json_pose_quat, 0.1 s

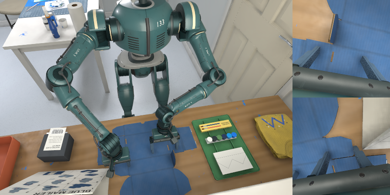R 562 -205 756, 11 7 -99, 0 -100 -7, 62. L 521 13 757, 35 0 -94, -2 -100 0, 109. Base. Camera 824 -136 1576, -61 11 -79, 19 98 0
{"right": {"position": [0.562, -0.205, 0.756], "rotation": [0.037, -0.998, 0.002, -0.057], "gripper": 0.062}, "left": {"position": [0.521, 0.013, 0.757], "rotation": [0.001, 0.984, -0.008, 0.177], "gripper": 0.109}, "base": [0.000, 0.000, 0.000]}

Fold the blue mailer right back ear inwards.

{"right": {"position": [0.562, -0.197, 0.757], "rotation": [0.047, -0.997, 0.001, -0.056], "gripper": 0.060}, "left": {"position": [0.520, 0.013, 0.747], "rotation": [-0.003, 0.985, -0.008, 0.171], "gripper": 0.110}}
